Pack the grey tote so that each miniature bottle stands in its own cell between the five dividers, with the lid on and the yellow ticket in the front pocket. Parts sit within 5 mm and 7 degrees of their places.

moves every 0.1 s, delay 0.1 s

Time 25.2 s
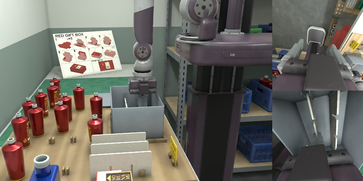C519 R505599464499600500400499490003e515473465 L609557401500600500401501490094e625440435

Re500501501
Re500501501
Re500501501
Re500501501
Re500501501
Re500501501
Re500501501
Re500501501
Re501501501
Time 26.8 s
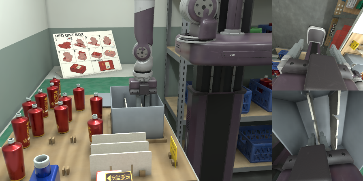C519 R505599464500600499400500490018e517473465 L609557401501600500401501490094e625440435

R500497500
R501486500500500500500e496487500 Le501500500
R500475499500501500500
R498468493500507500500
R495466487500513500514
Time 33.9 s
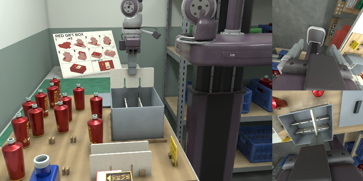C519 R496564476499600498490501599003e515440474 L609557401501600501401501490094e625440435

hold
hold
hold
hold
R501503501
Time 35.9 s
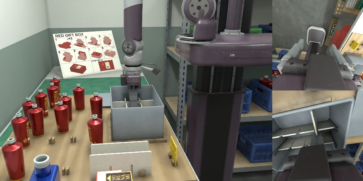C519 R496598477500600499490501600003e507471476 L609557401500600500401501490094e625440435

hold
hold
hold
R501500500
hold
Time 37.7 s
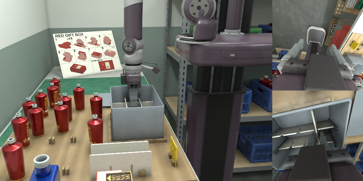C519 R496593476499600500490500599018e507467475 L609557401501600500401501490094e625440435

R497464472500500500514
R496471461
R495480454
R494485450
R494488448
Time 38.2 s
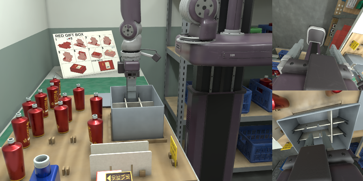C519 R494580456499600500490499600032e503453458 L609557401501600500401501490094e625440435

R493491448
R493493451
R494494460
R495495467
R495496471
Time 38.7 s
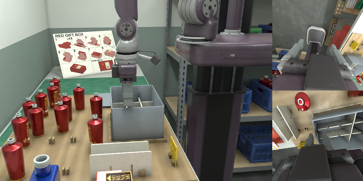C519 R492578433499600500490500600032e500451439 L609557401501600500401501490094e625440435

R494497465
R493498455
R493503450
R495510449
R496516460
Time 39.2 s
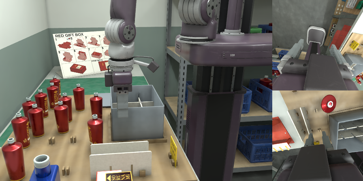C519 R489580410500600500490500600032e505456425 L609557401500600500401501490094e625440435

R498520476
R500516489
R501507497
R501501500
hold
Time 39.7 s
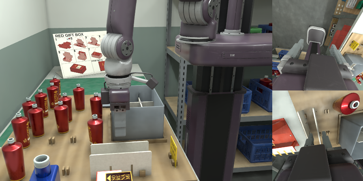C519 R488586403500600499490501600032e503462420 L609557401501600500400501490094e625440435

hold
hold
R501510501
R501521501
R501526501
R500525500
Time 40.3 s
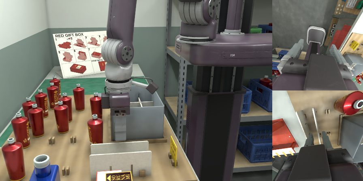C519 R488591403500600499490501599032e502466418 L609557401500600501401501490094e625440435

R501519501
R501512501
hold
R501500501
hold
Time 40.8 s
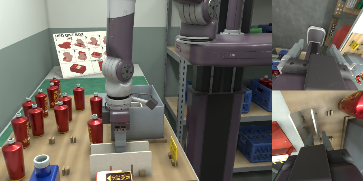C519 R488600403500600499490501600032e499474415 L609557401500600501401501490094e625440435

R501499501500500500468
hold
hold
hold
hold
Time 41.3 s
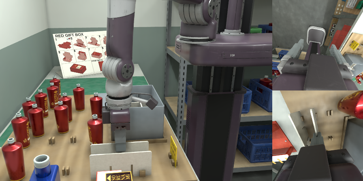C519 R488600403500600499490501600003e499474415 L609557401501600501401501490094e625440435

hold
R501496501
R501485501
R501472501
R501458504
R502450509
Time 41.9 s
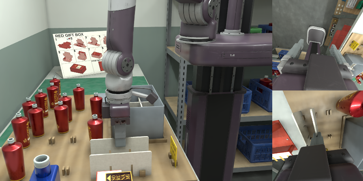C519 R488594403500600499490501600003e501469417 L609557401501600501401501490094e625440435

R504449519
R506453529
R507461539
R508471547
R510480552
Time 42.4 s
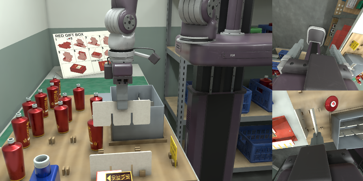C519 R490569416499600498490502599003e510445435 L609557401501600501401501490094e625440435

R511487555
R511493556e506490536 Le500500500
R511497556e506495537
R512499558e508498538 Le500501501
R511499555e510499536 Le500500499
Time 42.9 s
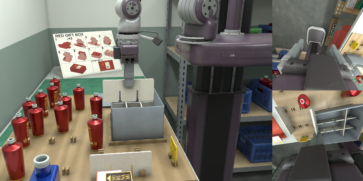C519 R494564442499600498490502599003e512440451 L609557401500600501401500490094e625440435

R510500547e511501530 Le499498499
R508500536e508501522
R505500520
hold
hold
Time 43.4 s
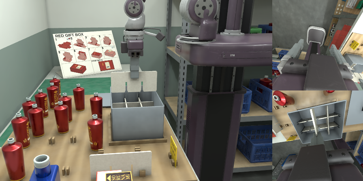C519 R498564463499600499490501600003e516440465 L609557401500600501401501490094e625440435

hold
R501499501
hold
hold
hold
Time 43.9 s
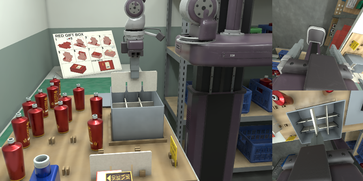C519 R498564463500600500490500600003e516440465 L609557401500600500401501490094e625440435

R501503501
R501507501
R501510501
R501513501
R500519501e488517499 Le500500499
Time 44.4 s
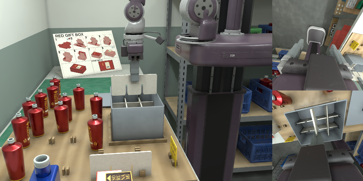C519 R498569463500600500490500600003e512443465 L609557401500600500401501490094e625440435

R501524500e490523499 Le500500499
R501527500e494527499 Le499500500
R502528500e497529500 Le500500500
R502529501
R501528501
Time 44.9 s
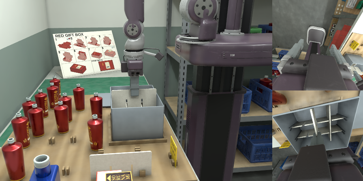C519 R498582463500600500490500600003e508454464 L609557401500600500401501490094e625440435

R501527500
R501526500
R501522500
R501516500
R501510501
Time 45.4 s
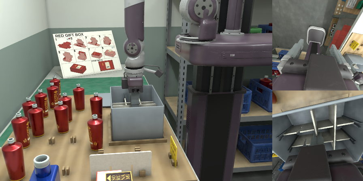C519 R498597463500600500490500600003e508469464 L609557401500600500401501490094e625440435

R501506501
hold
R500500500
hold
hold
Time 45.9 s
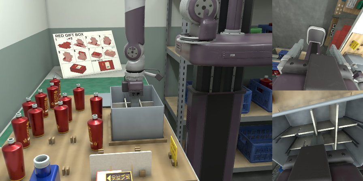C519 R498599463500600500490500600003e508472464 L609557401500600500401501490094e625440435

hold
R501499500
hold
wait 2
R500499501500500500515
hold
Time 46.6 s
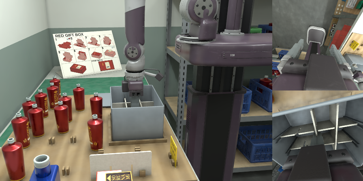C519 R498599463500600500490500600003e508472464 L609557401501600500401501490094e625440435

hold
hold
R501495500
R501486500
R500474497
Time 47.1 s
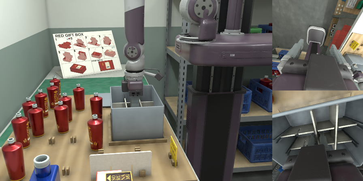C519 R498598463500600500490500600018e508472464 L609557401501600500401501490094e625440435

R499463488
R498460477500500500514
R497468465
R495477456
R494485451
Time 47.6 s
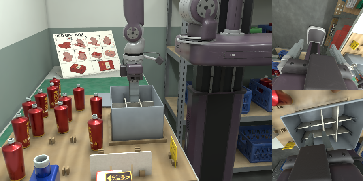C519 R496580451499600500490500599032e505453452 L609557401500600500401501490094e625440435

R494491451
R494494455
R494495459
R494497459
R493498453
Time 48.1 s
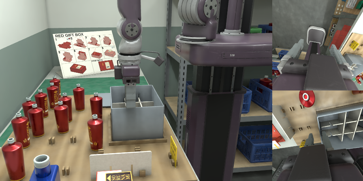C519 R494578430500600500490500599032e502451436 L609557401501600500401501490094e625440435

R493499449
R494502448
R495506448
R494510449
R495514457
